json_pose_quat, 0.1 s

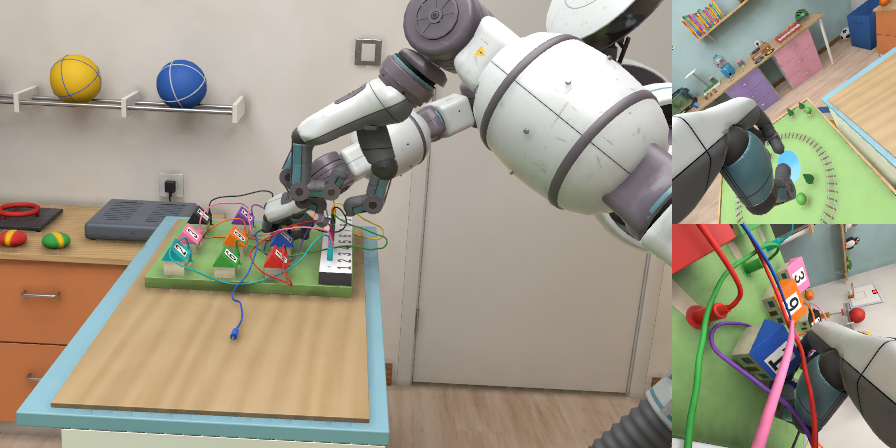R 707 -552 57, -7 -61 -79, 99 -11 0, 0, tips 23 45 133, 27 71 137, 9 56 80. L 523 457 406, 0 0 -100, -100 0 0, 7, tips 24 -38 133, 26 -78 135, 8 -54 93. Base. Camera 446 1442 688, 7 -96 -28, -99 -9 5
{"right": {"position": [0.707, -0.552, 0.057], "rotation": [0.217, 0.705, 0.630, -0.242], "gripper": 0.000, "thumb": [0.023, 0.045, 0.133], "index": [0.027, 0.071, 0.137], "middle": [0.009, 0.056, 0.080]}, "left": {"position": [0.523, 0.457, 0.406], "rotation": [0.000, -0.706, 0.708, -0.003], "gripper": 0.007, "thumb": [0.024, -0.038, 0.133], "index": [0.026, -0.078, 0.135], "middle": [0.008, -0.054, 0.093]}, "base": [0.000, 0.000, 0.000]}

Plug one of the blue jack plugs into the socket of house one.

{"right": {"position": [0.705, -0.552, 0.048], "rotation": [0.215, 0.705, 0.631, -0.243], "thumb": [0.027, 0.065, 0.122], "index": [0.032, 0.049, 0.123], "middle": [0.009, 0.056, 0.079]}, "left": {"gripper": 0.008, "thumb": [0.024, -0.039, 0.133], "middle": [0.009, -0.054, 0.092]}}
